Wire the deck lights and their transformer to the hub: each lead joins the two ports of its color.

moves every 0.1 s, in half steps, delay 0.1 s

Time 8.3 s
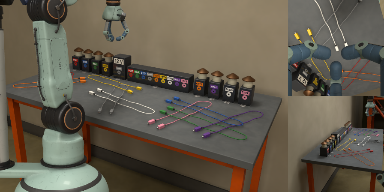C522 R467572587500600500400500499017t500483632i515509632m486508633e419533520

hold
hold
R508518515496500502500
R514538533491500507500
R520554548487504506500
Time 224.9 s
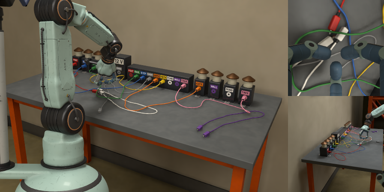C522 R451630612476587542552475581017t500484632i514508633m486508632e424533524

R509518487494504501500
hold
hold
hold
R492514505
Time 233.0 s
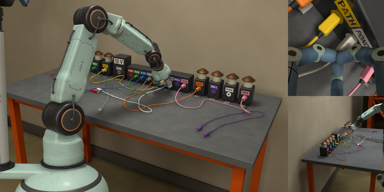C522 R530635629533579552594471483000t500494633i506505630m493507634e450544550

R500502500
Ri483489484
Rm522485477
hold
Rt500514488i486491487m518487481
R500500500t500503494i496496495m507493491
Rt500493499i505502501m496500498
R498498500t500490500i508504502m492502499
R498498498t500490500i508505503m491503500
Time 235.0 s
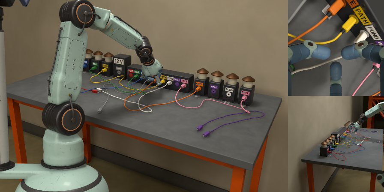C522 R511627623525581554596487475018t500483633i515509633m485508632e436537538

R401496493501518546500
R403500497497520547500
R403502499493518547500
R401504501491518547500
R402504503487516546500
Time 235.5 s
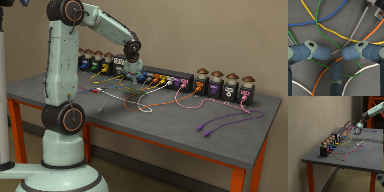C522 R484627621500587550587525458018t500483633i515509633m485508632e430535533

R400506505485514544500
R400510505483510542500
R408514504482506536500
R420516505483502528500
R438520505484498522500
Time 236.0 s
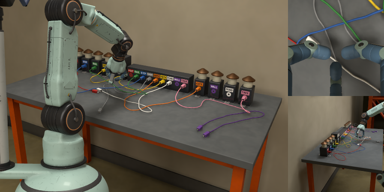C522 R457629621473588538569545444018t500484633i515509633m485508632e430535534

R460522502487498513500
R480518502493498507500
R494506501
R498500500500500502500
hold
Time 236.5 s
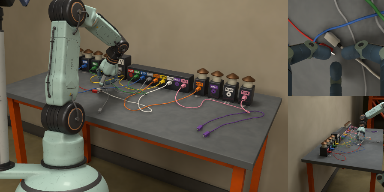C522 R450633621465588531566547441018t500484633i515509633m485508632e432536537

R500502500
R496514504500502500500
R491526507500504500500
R489532507502504500500
R493532507502504500500
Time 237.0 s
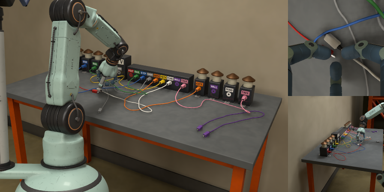C522 R448636622465588532565547440018t500484633i515509633m485508632e433537539

R494530505
R496528504
R498524502
R500516500
R500512498t500504501i496497500m504498501
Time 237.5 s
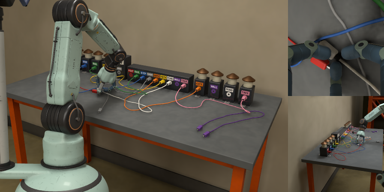C522 R447643623466588533564548440018t500483632i515509633m485508632e434538542

Rt500504501
Ri496498500m504498500
Ri495498500m505497500
Ri495498500m501500500
Ri495497500m500500499
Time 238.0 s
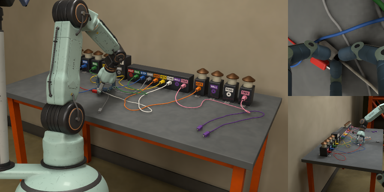C522 R447643623466588533564548440011t500483632i509505633m488507634e434538542

Rt500499500i495497499
Rt500501500i498499499m503498498
Rt500503498i495497495m507496496
Rt500507498i492496493m510495494
R500508500t500508497i491495492m510495493
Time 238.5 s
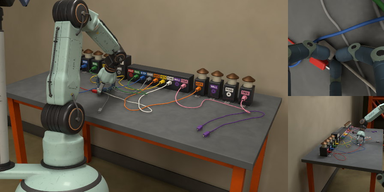C522 R447643623466588533564548440010t500482631i507504633m489506632e434538542

R500500500
R498492500t500505499
R498484500
R500478500
R502474500t500502500i490497493m510497494
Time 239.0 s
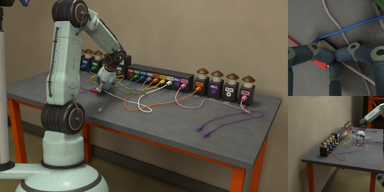C522 R447641623466588533564547439003t500489629i507501632m490503631e433538541

R500470500i490497494
R500468500
R500470500i489497494m510497495
R500482500t500502499i489497493
R500494502t500503499m510497494
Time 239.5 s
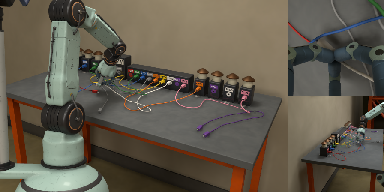C522 R447634623466588533564547439002t500489630i507501633m491502632e431536537

hold
hold
Ri488496492m510497493
hold
R501498494t500506497i485494489m514495490
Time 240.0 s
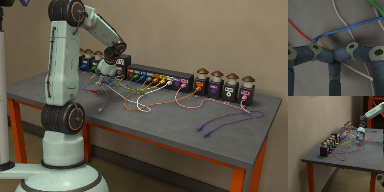C522 R447633623466588533564547439001t500489630i507501633m491502632e432536537

R509498475t500511493i479491481m520491483
R517496456500498500500t500513491i477490478m522490480
R523494437500494500500
R526494427500488500500t500513491i476489477
R527494416498476500500m522489479
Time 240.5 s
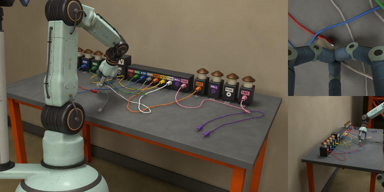C522 R451632612465588532566548442001t500490630i507501633m492502633e428535532

R528494408498464500500
R528494408498458500500
R530494406498460500500
R535496403498468500500
R539496403498480500500
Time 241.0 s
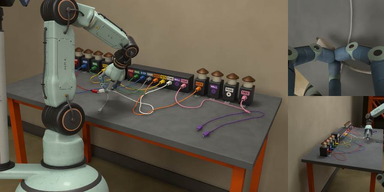C522 R459631588456588520580548465001t500490631i507501634m492502633e426534529

R546498406498490500500
R552500408
R560502411
R569502418
R576504427498502498500
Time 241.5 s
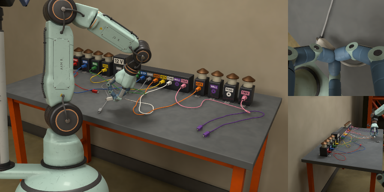C522 R472630563455588517582548470001t500490631i507501634m492502633e430535532

R583504436498510498500
R588504444498524498500
R589502452498536500500
R590500460498546500500
R591498466498550498500
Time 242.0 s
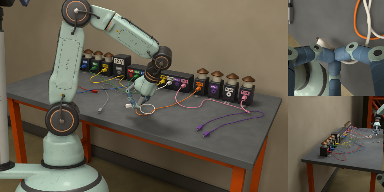C522 R495631549459588526574548454001t500490631i507501634m492502633e446537532

R589498472498550498500
R588496478500550498500
R589496482500550498500
R589494486500548498500
R592494496500546500500
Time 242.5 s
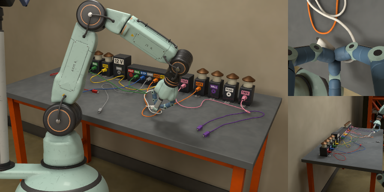C522 R520630543475588541545548425001t500490631i507501634m492502633e459539528

R593494506500542500500
R596494513500532498500
R595494520500520498500
R585494521
R573494520
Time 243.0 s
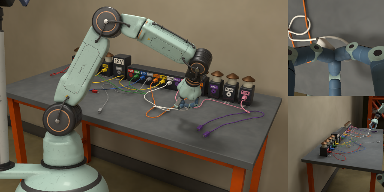C522 R546628546487588546522548415001t500490631i507501634m492502633e474546527

R556496518500500498500
R540498514
R521498506
hold
hold
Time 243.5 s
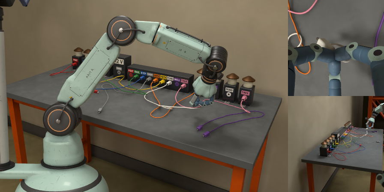C522 R557627549488588546522547415001t500490631i507501634m492502633e482550527

R511490509502506496500
R522484520503512492500
R534490530505520491500
R545500539508526495500
R551508543512534497500
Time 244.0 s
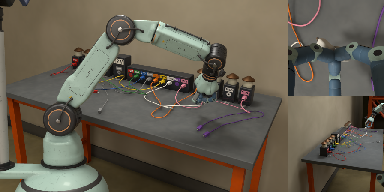C522 R563625554497587549515549414001t500490631i507501634m492502633e482551528

R554512546514540498500
R551514545514544500500
R551516545516546502500
R549518545519546504500
R550520547519544506500
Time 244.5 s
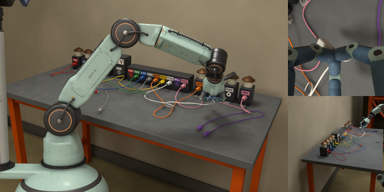C522 R577628567517580557482560422001t500490631i507501634m492502633e485554531

R550522549519542506500
R550524551519540506500
R546524549517534504500
R540522548512524503500
R531518541508512501500
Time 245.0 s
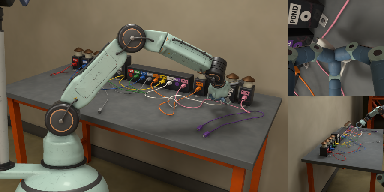C522 R591633580533572561454568443001t500490631i507501634m492502633e490560536

R522512532506504499500
R512506517
hold
R500500502500500498500
R500500500
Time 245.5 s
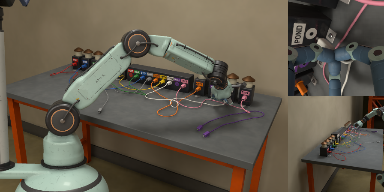C522 R595636586535570562452570447001t500490631i507501634m492502633e492563537

hold
hold
hold
R500500502
R505498506
R507496511
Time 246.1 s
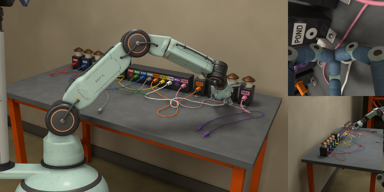C522 R595635586535570562452570447001t500490631i507501634m492502633e493563537

R510496513
R507500511
R505500509
R505500509
R507500511
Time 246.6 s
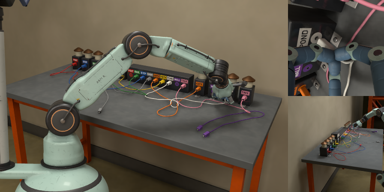C522 R597635589535570562452570447001t500491631i507501634m492502633e494565538

R508500515
R508500517t500513490m523489478
R508500519i475488476
R508502521t500513490m523488478
R508504519
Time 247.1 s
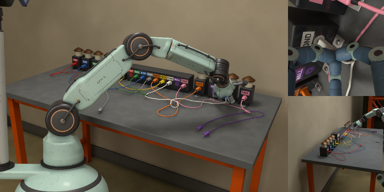C522 R598635591535570562452570447000t500492630i507502634m492504633e495567539

hold
hold
R503504510
R500504504
R498504502
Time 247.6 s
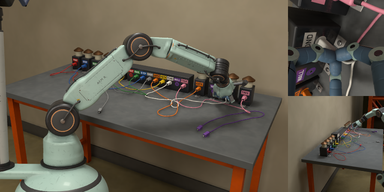C522 R598635591535570562452570447000t500492631i507502634m492504634e495566539

R498502500
R498502500
Rm524488477
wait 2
Rt500512491i477489478m521489479
Rt500504496i488496488m511495489
R500500500t500496500i502504496m498503496
Rt500492501i508507498m493506498
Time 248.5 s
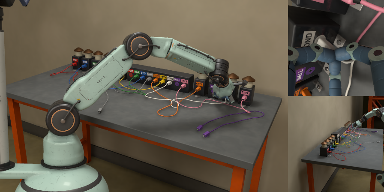C522 R598635591535570562452570447001t500490631i507502633m492503633e494566539

Rt500493502i508508499m493506499
Ri508507501m494505502
Ri503502501m498502501
Ri500500501m500500501
hold
Ri499499500
hold
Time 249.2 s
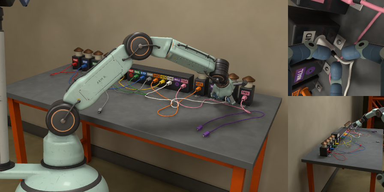C522 R598635591535570562452570447017t500483633i515509633m486508633e494566539

hold
R490484487498500498500
R483468474496496496500
R478464466487482489500
R478474464478468482500
R476480466473458477500
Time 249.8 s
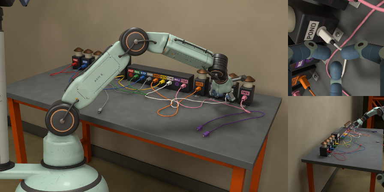C522 R593629584533573560466568436017t500483633i515508633m486508633e490560536

R476484466471450477500
R478486468469446477500
R479488470469446477500
R479490472469446479500
R481490472470444481500
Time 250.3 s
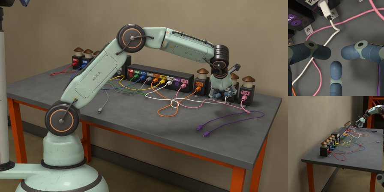C522 R587625575523582552517549414017t500483633i515508633m486508633e488558534

R483490474470442481500
R481492476472442483500
R481494476472442485500
R481494476472442487500
R481494478473440489500
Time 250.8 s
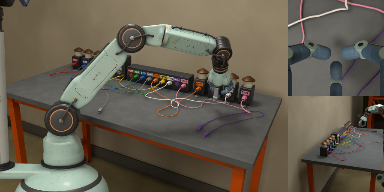C522 R581623568512592538567520429017t500483633i515508633m486508633e489558534

R481494478473440491500
R481496476475440493500
R481496476475440495500
R481494476473438497500
R481496478474440501500
